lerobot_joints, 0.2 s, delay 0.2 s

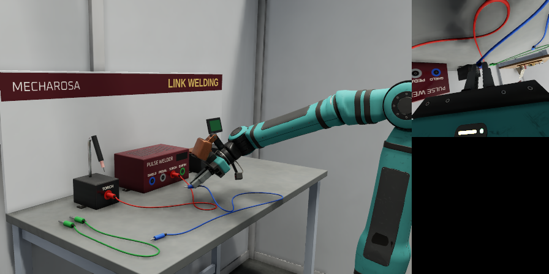R joints -3 -11 124 58 56 -93, 585 183 76, 32 72 -62, -91 41 0, 11. Base. Camera -324 1033 452, 70 -69 -17, -70 -71 2
{"j1.pos": -2.8, "j2.pos": -11.4, "j3.pos": 123.8, "j4.pos": 58.3, "j5.pos": 55.7, "j6.pos": -93.1, "grip.pos": 10, "forward.pos": 0.0, "left.pos": 0.0, "turn_left.pos": 0.0}

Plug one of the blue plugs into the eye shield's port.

{"j1.pos": 8.7, "j2.pos": -9.4, "j3.pos": 122.0, "j4.pos": 58.2, "j5.pos": 55.9, "j6.pos": -93.8, "grip.pos": 0, "forward.pos": -0.1, "left.pos": -0.1, "turn_left.pos": 0.0}
